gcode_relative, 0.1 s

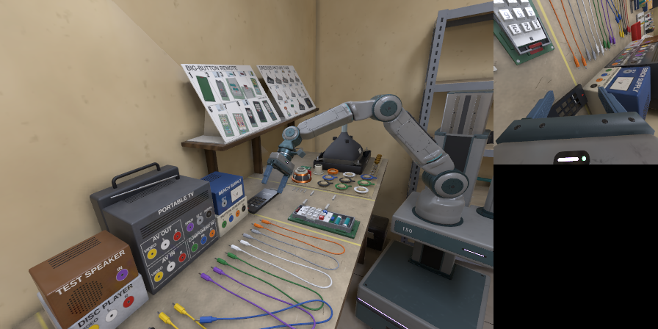R 574 -438 97, 68 8 -72, 73 -12 67, 86. Base. Camera 1153 122 479, -60 -73 -33, -75 66 -9

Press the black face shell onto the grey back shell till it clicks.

G91 G1 X-0.5 Y-11.2 Z-4.4 A7.4 B-0.2 C-6.4 S85.9
